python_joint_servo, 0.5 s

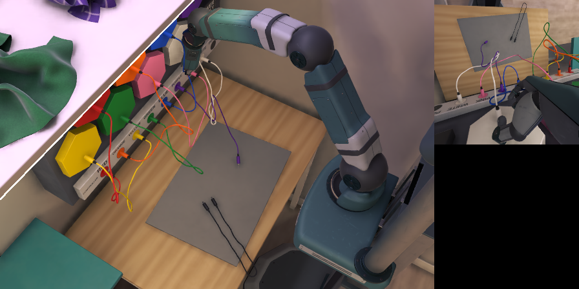R joints 12 34 82 42 -136, 694 -168 460, 59 -55 -58, -19 61 -77, 25, tips 16 19 107, 16 75 109, 7 43 74. Torso joints 836. Base. Camera 95 682 1493, 27 -48 -83, -86 -51 1
arm.servo_j([0.207, 0.598, 1.439, 0.726, -2.367])
arm.gripper.move(0.025)
arm.move_thumb(0.016, 0.019, 0.107)
arm.move_index(0.016, 0.075, 0.109)
arm.move_middle(0.007, 0.043, 0.074)
torso.move(0.836)
base.move(0.000, 0.000, 0.000)

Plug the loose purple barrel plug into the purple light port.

arm.servo_j([0.262, 0.263, 1.961, 0.544, -2.375])
arm.gripper.move(0.035)
arm.move_thumb(0.015, 0.012, 0.111)
arm.move_index(0.016, 0.081, 0.112)
